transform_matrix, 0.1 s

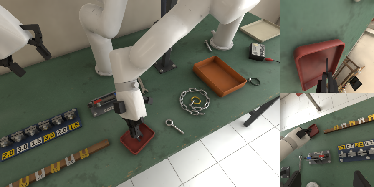R 291 -523 284, 38 36 -85, 5 -93 -36, 89. L 465 -281 53, 66 -4 -75, 64 56 53, 2. Camera 715 -305 591, -59 13 -79, 26 96 -4
right matrix: 0.924 0.055 0.379 0.291 -0.092 -0.930 0.357 -0.523 0.372 -0.365 -0.854 0.284; gripper: 0.089
left matrix: -0.397 0.636 0.661 0.465 0.828 0.560 -0.041 -0.281 -0.397 0.531 -0.749 0.053; gripper: 0.002

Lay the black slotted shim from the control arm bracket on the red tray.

right matrix: 0.924 0.054 0.379 0.291 -0.092 -0.930 0.357 -0.523 0.372 -0.365 -0.854 0.284
left matrix: -0.398 0.636 0.661 0.465 0.827 0.560 -0.041 -0.281 -0.397 0.530 -0.749 0.050; gripper: 0.000
